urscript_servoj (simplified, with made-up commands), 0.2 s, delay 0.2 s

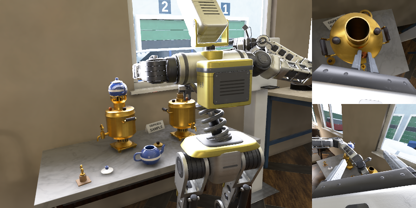R joints -28 70 66 144 -57 40 -32, 319 -192 586, 60 80 -7, 76 -54 37, 110. L joints 87 8 -95 91 -124 76 76, 505 -65 285, 51 -12 -85, -22 -97 0, 16. Torso joints 454. Base. Camera -772 396 565, 96 -19 -22, -21 -98 -6
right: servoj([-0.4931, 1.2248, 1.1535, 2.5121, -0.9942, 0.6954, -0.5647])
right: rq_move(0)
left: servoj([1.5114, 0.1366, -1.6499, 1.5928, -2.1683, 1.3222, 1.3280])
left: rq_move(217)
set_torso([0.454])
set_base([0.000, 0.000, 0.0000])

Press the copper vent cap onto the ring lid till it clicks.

right: servoj([-0.4934, 1.2239, 1.1535, 2.5127, -0.9944, 0.6955, -0.5648])
left: servoj([1.4915, 0.1345, -1.6630, 1.5857, -2.1882, 1.3086, 1.3340])
left: rq_move(255)
set_base([0.000, 0.000, -0.0001])
